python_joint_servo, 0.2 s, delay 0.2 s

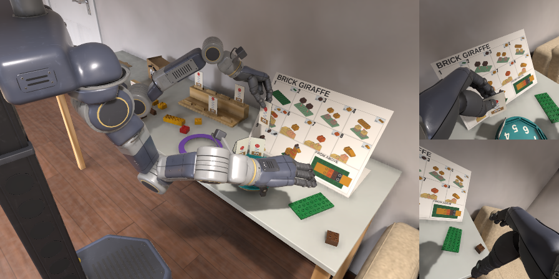R joints -1 24 72 121 28 -87 -37, 399 -470 198, 49 -4 -87, 77 -45 45, 96, tips 15 -12 123, 21 106 124, 4 106 125, -13 107 122, -28 104 102. L joints -35 58 -3 64 2 -71 41, 586 -214 248, 2 -51 -86, -99 11 -8, 0, tips 15 -42 124, 23 -55 125, 7 -53 125, -10 -43 56, -22 -42 51. Torso joints 552. Camera -80 -779 710, 50 64 -58, 79 -61 1
right.servo_j([-0.021, 0.422, 1.251, 2.113, 0.490, -1.526, -0.638])
right.gripper.move(0.096)
right.move_thumb(0.015, -0.012, 0.123)
right.move_index(0.021, 0.106, 0.124)
right.move_middle(0.004, 0.106, 0.125)
right.move_ring(-0.013, 0.107, 0.122)
right.move_little(-0.028, 0.104, 0.102)
left.servo_j([-0.616, 1.006, -0.054, 1.122, 0.038, -1.244, 0.723])
left.gripper.move(0.000)
left.move_thumb(0.015, -0.042, 0.124)
left.move_index(0.023, -0.055, 0.125)
left.move_middle(0.007, -0.053, 0.125)
left.move_ring(-0.010, -0.043, 0.056)
left.move_little(-0.022, -0.042, 0.051)
torso.move(0.552)

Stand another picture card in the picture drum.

right.servo_j([-0.023, 0.422, 1.250, 2.116, 0.489, -1.526, -0.636])
left.servo_j([-0.687, 1.000, -0.071, 0.892, 0.027, -0.998, 0.766])
left.move_thumb(0.017, -0.058, 0.118)
left.move_index(0.022, -0.047, 0.122)
left.move_middle(0.005, -0.043, 0.120)
left.move_little(-0.021, -0.041, 0.052)
